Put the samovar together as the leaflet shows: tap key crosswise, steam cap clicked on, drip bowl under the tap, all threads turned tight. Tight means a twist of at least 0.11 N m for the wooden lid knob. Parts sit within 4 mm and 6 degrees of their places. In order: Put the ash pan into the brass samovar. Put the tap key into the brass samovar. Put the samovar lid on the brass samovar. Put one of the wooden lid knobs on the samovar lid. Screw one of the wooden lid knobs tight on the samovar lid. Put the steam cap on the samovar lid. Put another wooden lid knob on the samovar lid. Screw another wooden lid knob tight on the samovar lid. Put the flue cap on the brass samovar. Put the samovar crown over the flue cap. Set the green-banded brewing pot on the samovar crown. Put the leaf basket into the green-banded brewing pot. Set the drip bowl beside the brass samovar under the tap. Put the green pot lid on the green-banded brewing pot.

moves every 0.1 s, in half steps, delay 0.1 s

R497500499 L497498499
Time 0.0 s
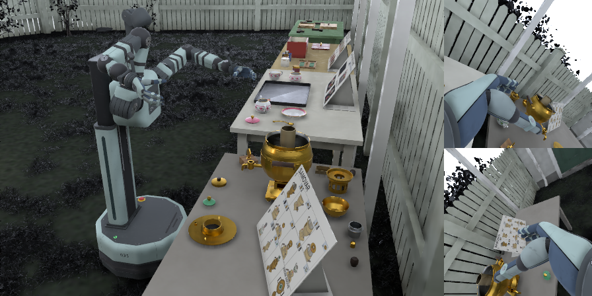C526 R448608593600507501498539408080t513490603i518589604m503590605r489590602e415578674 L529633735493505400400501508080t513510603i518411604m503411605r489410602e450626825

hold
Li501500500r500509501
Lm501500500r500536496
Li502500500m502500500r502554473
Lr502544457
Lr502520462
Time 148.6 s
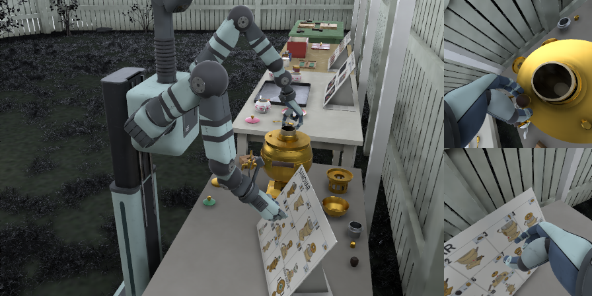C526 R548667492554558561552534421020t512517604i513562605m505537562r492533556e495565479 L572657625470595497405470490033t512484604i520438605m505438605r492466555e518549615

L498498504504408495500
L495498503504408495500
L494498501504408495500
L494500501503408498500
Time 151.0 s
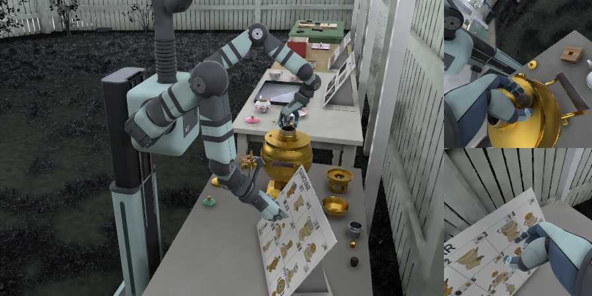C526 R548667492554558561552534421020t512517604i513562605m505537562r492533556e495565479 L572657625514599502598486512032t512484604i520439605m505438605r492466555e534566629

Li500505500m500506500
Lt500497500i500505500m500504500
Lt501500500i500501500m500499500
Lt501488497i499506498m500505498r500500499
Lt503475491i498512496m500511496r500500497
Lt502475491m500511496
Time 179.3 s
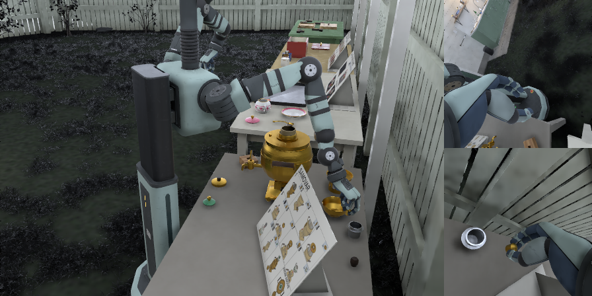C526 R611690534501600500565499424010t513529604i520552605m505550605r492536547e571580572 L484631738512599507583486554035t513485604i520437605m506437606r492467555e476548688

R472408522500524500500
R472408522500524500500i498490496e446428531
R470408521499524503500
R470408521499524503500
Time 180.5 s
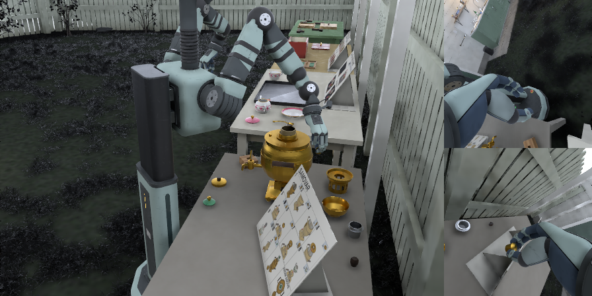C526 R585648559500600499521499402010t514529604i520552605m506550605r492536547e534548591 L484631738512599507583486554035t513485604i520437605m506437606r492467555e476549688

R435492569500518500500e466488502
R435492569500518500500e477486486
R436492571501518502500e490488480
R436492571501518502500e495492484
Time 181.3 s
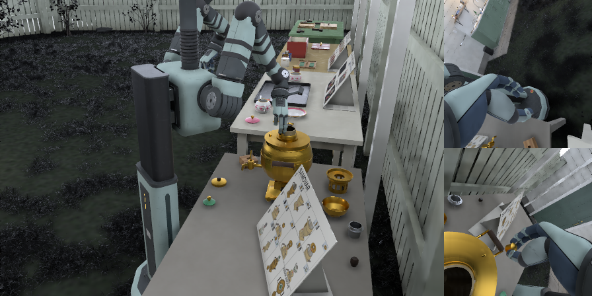C526 R557644591499600499493499400010t514529604i520552605m506550605r492536547e523543589 L484631738512599507583486554035t513485604i520437605m506437606r492467555e476549688

R443498571500520500500e516510514
R454508571500524500500e528518523
R485526563501528502500e548532532
R514540550502530503500t501513496i498491497m499493497
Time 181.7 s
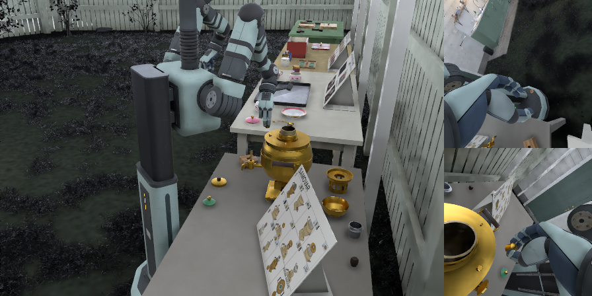C526 R546645607499600499476499403010t514529604i520552605m506550605r492536547e526545591 L483631738512599507583486554035t513485604i520437605m506437606r492467555e476549688

R527540535501528502500t500512496i498492497m499494497
R524532523501522502500t500511497i498492498m499495498
R511518510
R501506502502504499500i499493498
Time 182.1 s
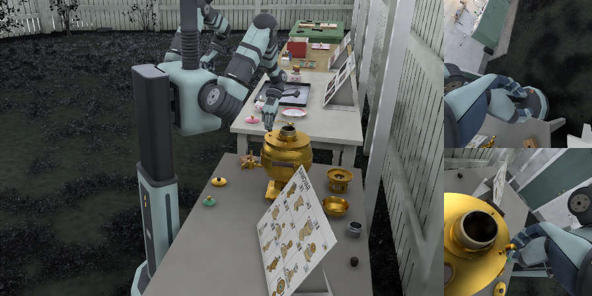C526 R551653614497600500459499409010t513528604i520552605m505550605r492536547e538553597 L484631738512599507583486554035t513485604i520437605m506437606r492467555e476549688

hold
hold
hold
hold
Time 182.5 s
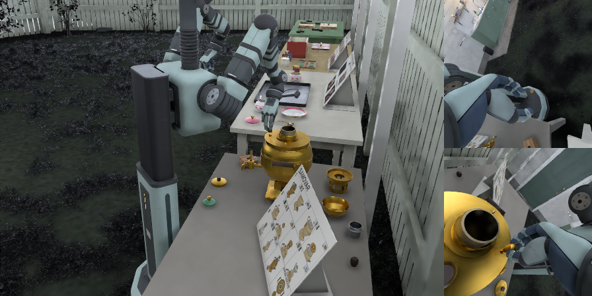C526 R551653615498600500458499409010t513528604i520552605m505550605r492536547e539554597 L483631738512599507583486554035t513485604i520437605m506437606r492467555e476549688

R501500494
hold
hold
hold
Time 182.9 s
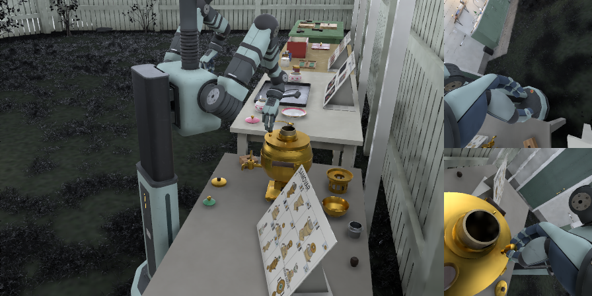C526 R551653614498600500458499409010t513528604i520552605m505550605r492536547e539554597 L484631738512599507583486554035t513485604i520437605m506437606r492467555e476549688

R500504500502500499500
R502508503503500498500
R501512502503502498500
R499512498
R500512496
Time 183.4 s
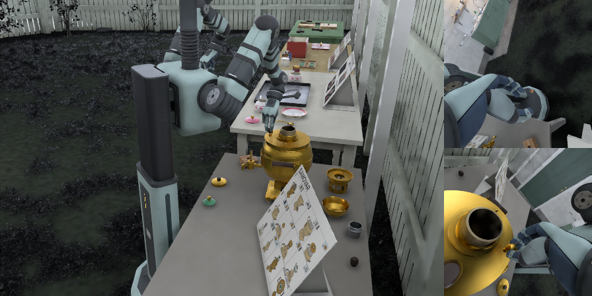C526 R552655615499600502457501410010t513528604i520552605m505550605r492536547e540555597 L484631738512599507583486554035t513485604i520437605m506437606r492467555e476549688

R500512496
R499510498
R499508498
hold
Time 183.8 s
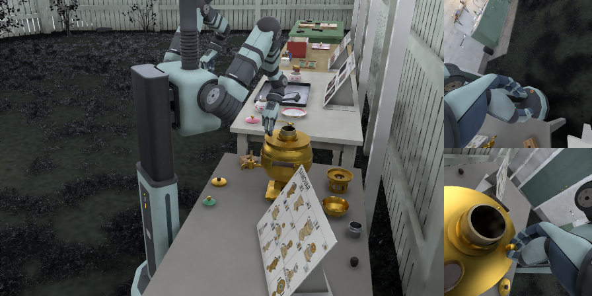C526 R552657615499600502457501410010t513528604i520552605m505550605r492536547e541556598 L484631738512599507583486554035t513485604i520437605m506437606r492467555e476549688

hold
Rt502514495i499492497
Rt501512496m500496498
Rt502515495i498491497m500495498
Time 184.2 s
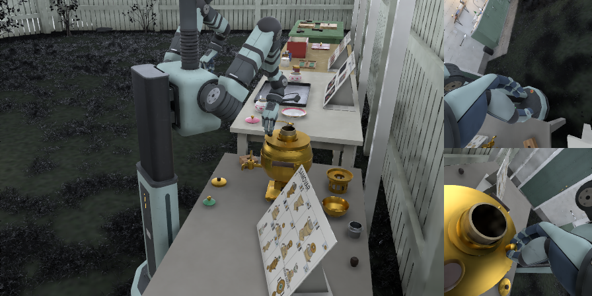C526 R552658615499600502457501410010t513528604i520552605m505550605r492536547e542557598 L484631738512599507583486554035t513485604i520437605m506437606r492467555e476549688

R501502497t503521491i498488495m500491496
R501504497t503522491
R499508498t503524489i498486494m500489495
R499510498t503527487i497484494m500488494
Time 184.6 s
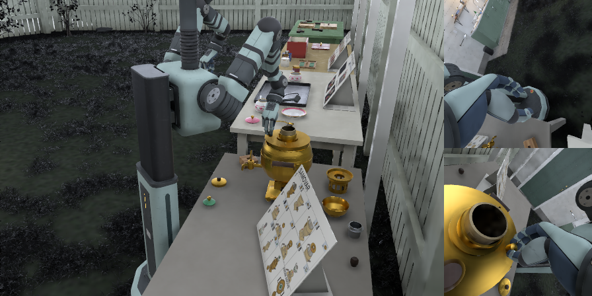C526 R552658615499600502457501410009t513529604i520551605m505550605r492536547e542557598 L483631738512599507583486554035t513485604i520437605m506437606r492467555e476549688

R501510497t504529485i496483493m500486493
R501510497t504531484i496482493m499485493
hold
hold
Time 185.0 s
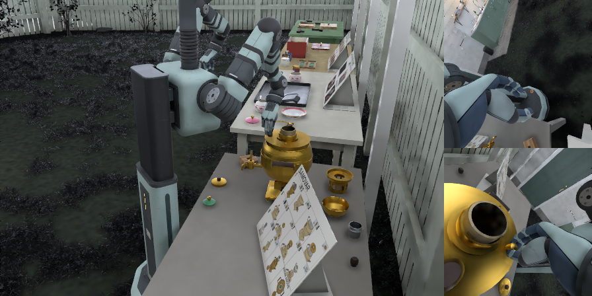C526 R552658615499600502457501410009t513529604i519552605m505550605r492536547e542557599 L483631738512599507583486554035t513485604i520437605m506437606r492467555e476549688

Ri497480492m502488494
hold
Rt504527487i496482492m502490495
R501506494t502523490i494483493m500491496
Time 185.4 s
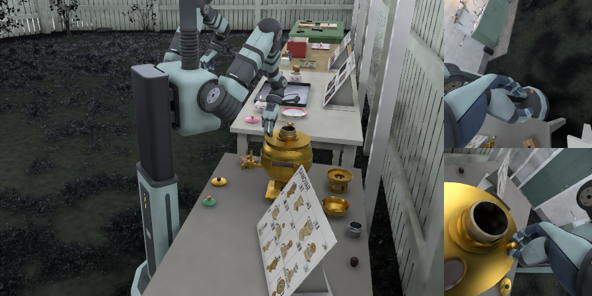C526 R552659615499600502457501410006t514531603i523552606m504548604r492536547e542557599 L483631738512599507583486554035t513485604i520437605m506437606r492467555e476549688

R503502493t501520492i495485494m500494497
R501498494t501518493i497486495m501495498
R500496496t501517494
R498492497t501516494i497487495m501495498
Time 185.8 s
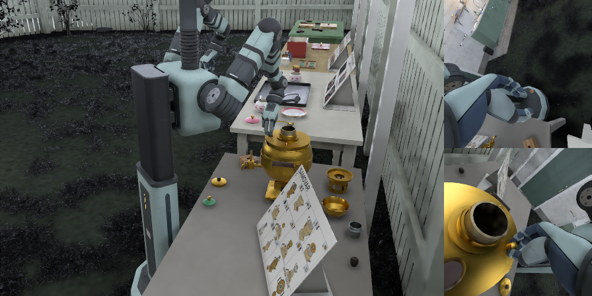C526 R552658615499600502457501410007t513530604i521553606m504548605r492536547e542557598 L484631738512599507583486554035t513485604i520437605m506437606r492467555e476549688

R499490498t500509497i497490496m501498499r500501500
R499490498t500508497m501499499
R499492498i497489496
R498494497t500510497i497488496m500498499
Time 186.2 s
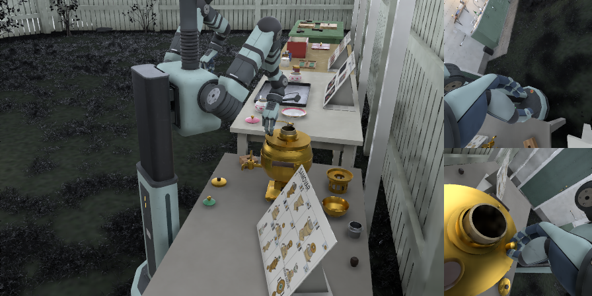C526 R552657615499600502457501410009t514529604i521553606m505549605r492536547e541556598 L484631738512599507583486554035t513485604i520437605m506437606r492467555e476549688

hold
Rt500512496i497487496m500497499
Rt500514495i497487495m501497498
Rt501517493i497485494m500495497
R499500498t500511496i498488496m501498499
R499502498t500512496
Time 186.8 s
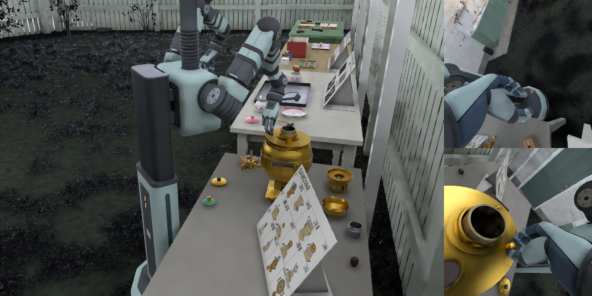C526 R552656615499600502457502410009t513529604i520553605m505548605r492537547e541556598 L484631738512599507583486554035t513485604i520437605m506437606r492467555e476549688

R498506497t500511497
R500508496
R501506497t500512496i497487495
R501502497t500511496i497488495
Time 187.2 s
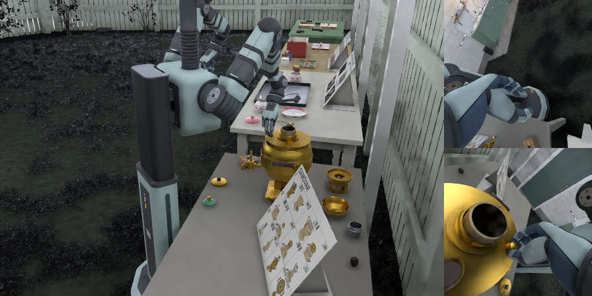C526 R552658615499600502457501410009t513529604i521553606m505549605r492537547e542557598 L484631738512599507583486554035t513485604i520437605m506437606r492467555e476549688

Rt500513495i497487495m500497498
Rt500511496i497488496m500498499
R499500498
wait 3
R498500497
R496500498
hold
hold
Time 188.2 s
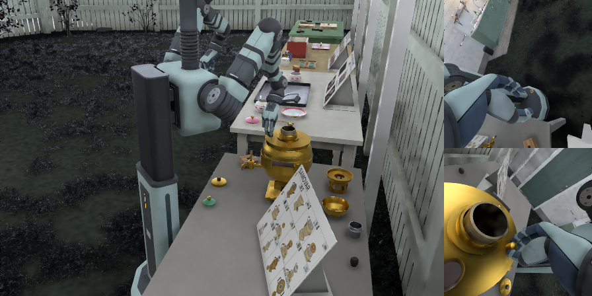C526 R552658615499600502457502410009t513529604i520553606m505549605r492537547e542557598 L484631738512599507583486554035t513485604i520437605m506437606r492467555e476549688

hold
Rt500505498i499494498m500499499
Rt500501500i500499500m500499500
Rt500499500i500501500m500501500
hold
Rt500499500i499501500m500502500
Rt500499500m500502500
Rt500495500i500505500m500506500
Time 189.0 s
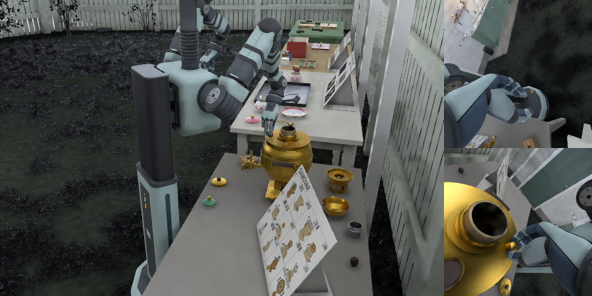C526 R552658615499600502457501410013t513527604i520555606m505550605r492537547e542557598 L484631738512599507583486554035t513485604i520437605m506437606r492467555e476549688

Rt500491500i500508499m500512500r500499504
Rt500493500i500506499m500509500
Ri500502499r500499504
Rt500498500i500499500r500499504
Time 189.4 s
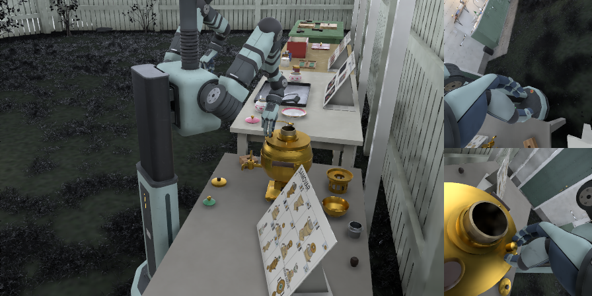C526 R552658615499600502457501410029t513519604i520562605m505561605r492536550e542557598 L484631738512599507583486554035t513485604i520437605m506437606r492467555e476549688

Rr500499504
Rr500499504
Rr500499502
hold
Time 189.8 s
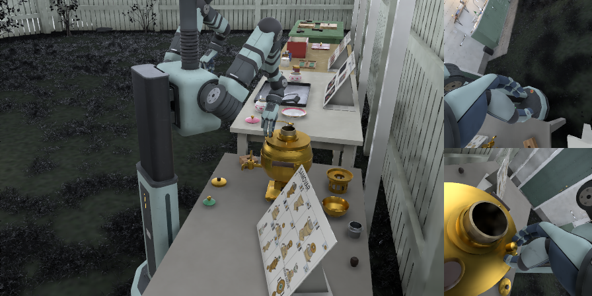C526 R552658615499600502457501410030t513518604i520561605m505561605r492534555e542557598 L484631738512599507583486554035t513485604i520437605m506437606r492467555e476549688

hold
R500486496t500496500i500504500m500504500
R501470497t500493500i500507500m500507500
R506448494500498500500
R516432488500494500500
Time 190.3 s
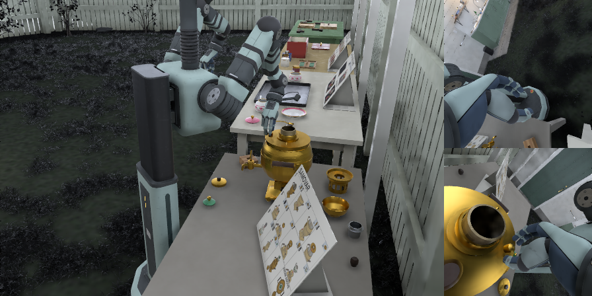C526 R552655615499600502457501410036t513515604i520564605m505564605r492534555e541555597 L484631738512599507583486554035t513485604i520437605m506437606r492467555e476549688

R535432473500488500500
R556438461500482500500
R567442456500480500500
R571442456501480497500
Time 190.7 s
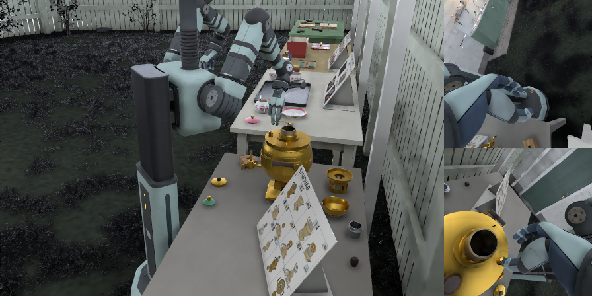C526 R561640609499600502467502406043t513512604i520567605m505568605r492534555e527548596 L483631738512599507583486554035t513485604i520437605m506437606r492467555e476549688

R570442457501478497500e472498515
R568444453500478500500e493502511
R567458444500476500500e512504500
R566478436499476498500e524502490
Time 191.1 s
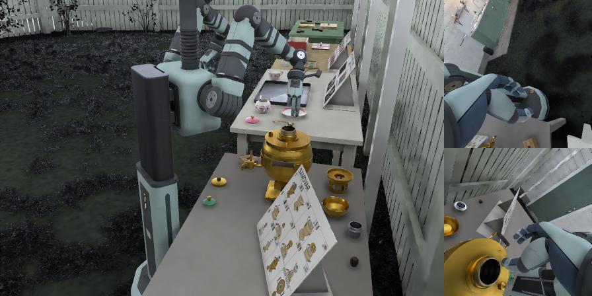C526 R574629601500600502480502402043t513511604i520567605m505568605r492534555e523547597 L484631738512599507583486554035t513485604i520437605m506437606r492467555e476548688

R556508427499480498500
R544534423500486500500
R531554424500490500500
R523562427500492500500
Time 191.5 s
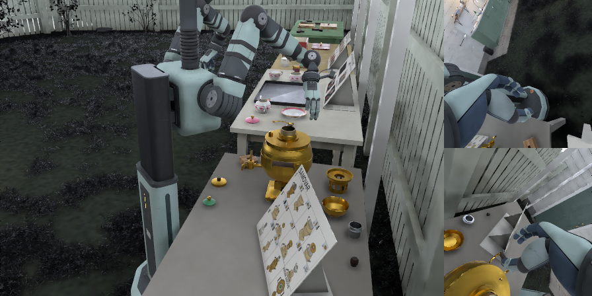C526 R587629586500600501495501400043t513511604i520567605m505568605r492534555e530547592 L484631738512599507583486554035t513485604i520437605m506437606r492467555e476548688

R521566428499492498500e546514476
R519566429501492497500e547520480
R519566429502492499500
R519566429502492499500
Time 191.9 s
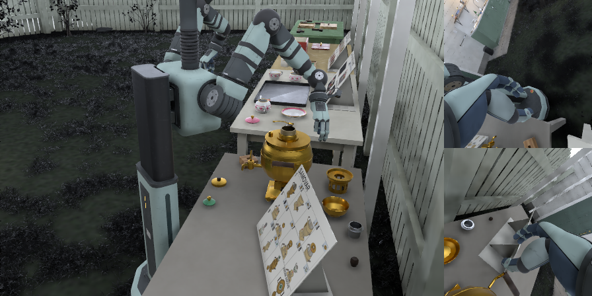C526 R593645568500600501501501400043t513511604i520567605m505568605r492534555e543551584 L484631738512599507583486554035t513485604i520437605m506437606r492467555e476549688

R521566428499492498500
R521566428499492498500
R521566431500492500500
R521564431502494499500
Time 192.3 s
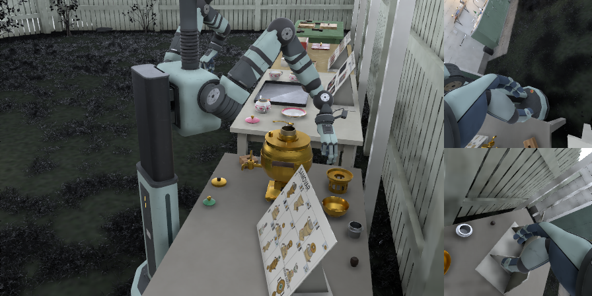C526 R597658555500600501507501400043t513511604i520567605m505568605r492534555e552556580 L484631738512599507583486554035t513485604i520437605m506437606r492467555e476549688

R519564429501492497500
R521564428499492498500
R519566429500492500500
R521566431502492499500
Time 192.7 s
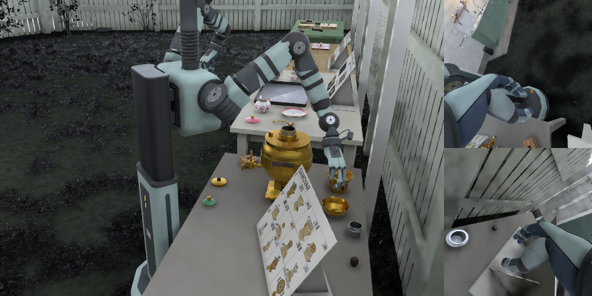C526 R602675538500600501513501401043t513511604i520567605m505568605r492534555e565569571 L484631738512599507583486554035t513485604i520437605m506437606r492467555e476548688

R521566431501492497500
R521564431499492498500
R521564431499492498500
R521566431502492499500
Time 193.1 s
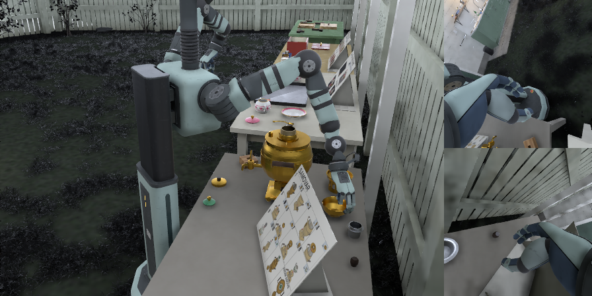C526 R607688524500600501518501402043t513511604i520567605m505568605r492534555e571579564 L484631737512599507583486554035t513485604i520437605m506437606r492467555e476549688

R521566431502492499500
R521562431499492498500
R516552443499494498500
R510538459499496498500
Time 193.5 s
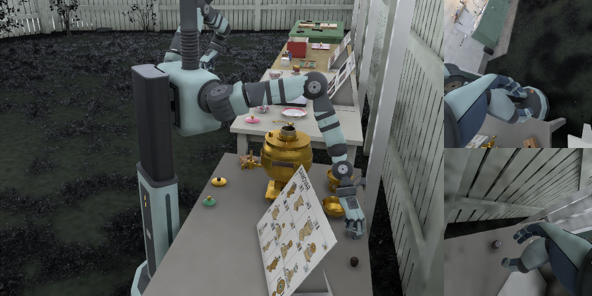C526 R612704507500600501525500403043t513511604i520567605m505568605r492534555e576598554 L484631737512599507583486554035t513485604i520437605m506437606r492467555e476549688

R505518478
hold
hold
R497498502
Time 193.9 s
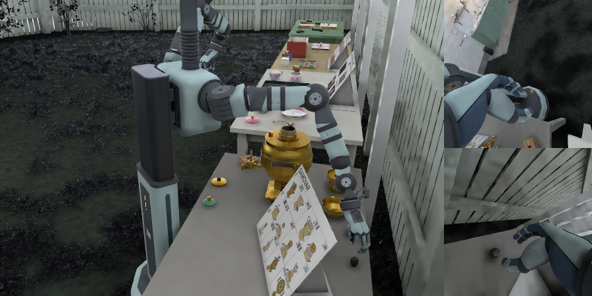C526 R613708503501600500526500403043t513511604i520567605m505568605r492534555e576601552 L484631737512599507583486554035t513485604i520437605m506437606r492467555e476549688

R498500501
R498510501
R498524501
R498538501
